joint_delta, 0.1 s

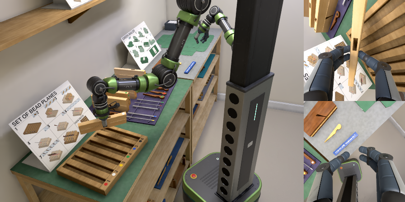R joints 18 -1 120 43 -101 91, 503 -269 219, 34 -6 -94, -18 -98 0, 22, tips 0 -20 146, 12 19 147, -12 19 147. L joints 83 22 85 -6 -105 -102, 208 718 180, 53 -16 -83, -79 26 -55, 13, tips 0 15 144, 12 -14 146, -12 -15 146. Torso joints 830. Base. Camera -811 1113 972, 69 -47 -55, -61 -79 -8

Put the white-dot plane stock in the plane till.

R501500499500500499499t500500500i500500500m500500500 L496591373405579347487t500481492i500517493m500517493 B500500500
